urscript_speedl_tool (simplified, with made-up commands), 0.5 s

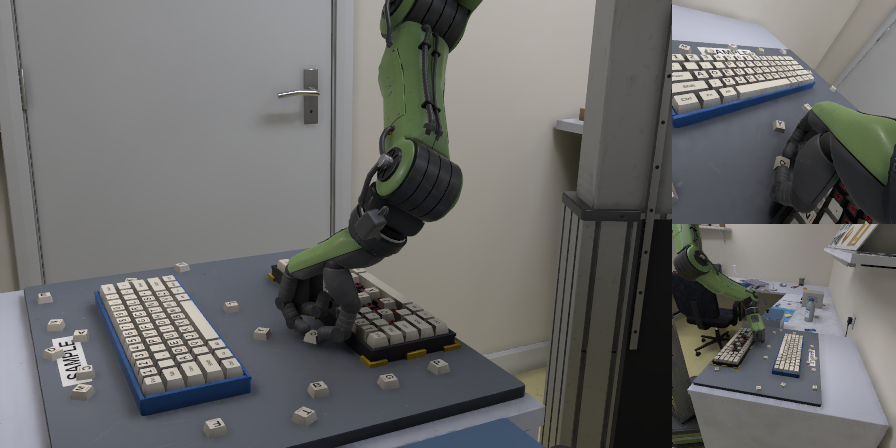R -23 349 746, -8 99 -9, -81 -1 59, 5, tips 18 31 106, 18 58 108, 7 43 70, -10 41 62. Base. Camera 364, 0 28 96, 100 -1 0

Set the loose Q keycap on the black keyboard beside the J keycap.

speedl(in_tool([0.001, 0.001, -0.017, -0.02, 0.00, -0.03]), a=5)
rq_move(249)
set_thumb([0.000, 0.000, 0.000])
set_index([0.000, 0.000, 0.000])
set_middle([0.000, 0.000, 0.000])
set_ring([0.000, 0.000, -0.004])
set_base([0.000, 0.000, 0.000])
